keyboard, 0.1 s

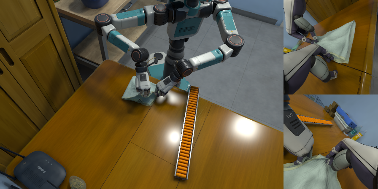R 26 952 674, 1 100 -9, 15 -9 -98, 0, tips 15 38 123, 24 52 120, 7 54 124, -8 28 65, -17 31 57. L 125 1012 726, 0 100 0, 93 0 36, 36, tips 15 -22 122, 24 -73 123, 6 -73 122, -9 -31 78, -18 -33 70. Camera 1791, 0 82 58, 100 0 0

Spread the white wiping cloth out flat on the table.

R> a1 r20 k2 e2 L> d1 r2 s1 z2
